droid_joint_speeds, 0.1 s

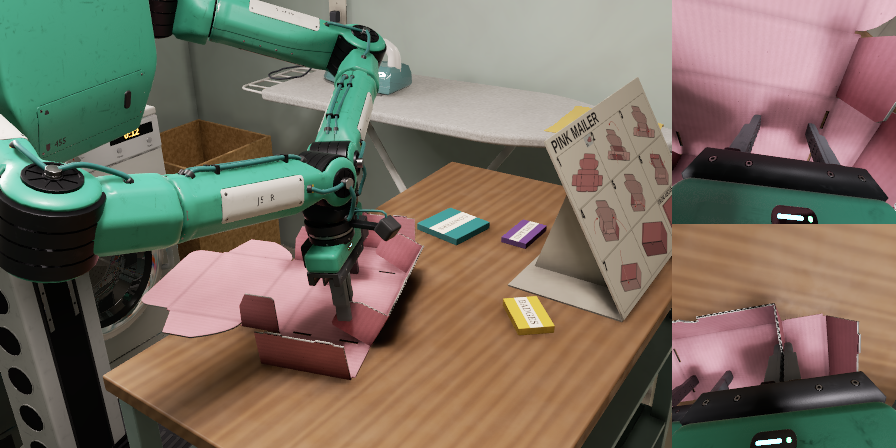R joints 74 20 -96 92 69 -77 -113, 584 -24 61, 11 2 -99, 14 -99 -1, 3. L joints 67 36 -96 107 62 -77 -98, 508 130 15, 6 1 -100, -13 99 0, 66. Torso joints 684. Base. Camera 987 -801 633, -42 79 -44, 89 45 -5

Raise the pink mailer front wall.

[-0.10, 0.03, -0.07, 0.09, -0.13, 0.07, 0.10, 0.96, 0.00, 0.00, 0.00, -0.01, 0.00, 0.00, -0.01, 0.40, 0.000, 0.000, 0.000, 0.00]
